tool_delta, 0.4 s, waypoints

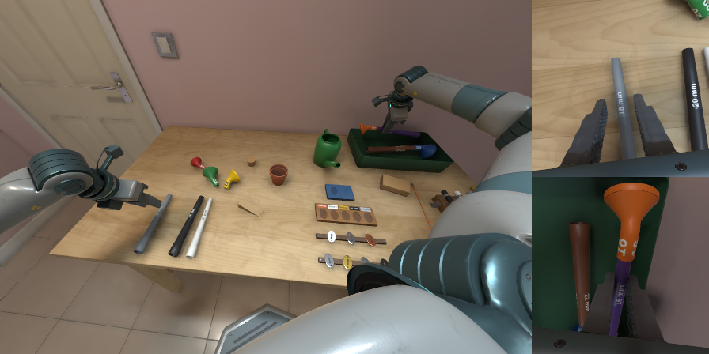R 547 428 720, 29 89 36, 14 -41 90, 16. L -372 470 336, 2 92 39, 100 0 -5, 36. Base. Head -26 46. Camera 548, 0 72 70, 100 0 0

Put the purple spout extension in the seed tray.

R505489517500500500484 L500500520 B500500500
